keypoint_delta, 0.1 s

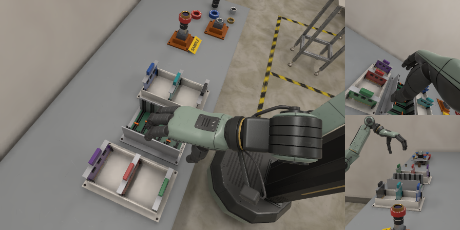R 38 458 168, -26 96 6, -87 -27 41, 96, tips 20 -1 149, 27 114 150, 5 114 150, -16 115 145. Camera 698, 8 87 48, 100 -9 0

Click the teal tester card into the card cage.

R523497538462497528497485505t500510500i500490500m500489500r500490500
